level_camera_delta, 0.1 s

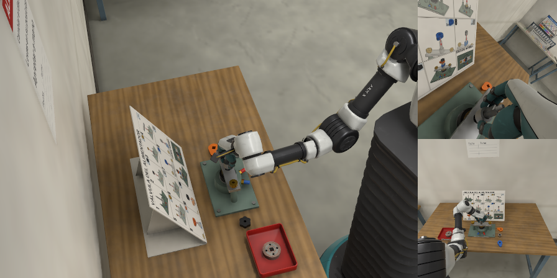R -13 1437 1180, -2 100 2, -44 -2 90, 18, tips 15 31 124, 24 64 125, 7 64 125, -10 42 56, -22 41 51. Base. Camera 1562, -4 74 67, 100 5 0

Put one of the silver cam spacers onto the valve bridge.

R500515500500500500485t501518494i499490497m500490496r500500500l501499501 B500500500
